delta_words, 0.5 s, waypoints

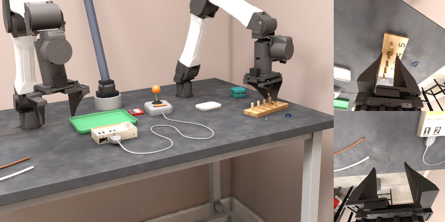R -292 287 981, 8 100 -1, 83 -6 55, 75. L 336 364 1346, 0 100 2, 61 2 -80, 35. Camera 406, -2 28 96, 100 5 0

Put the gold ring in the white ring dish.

L right 2 down 15 near 2 tipaway 0 close 3
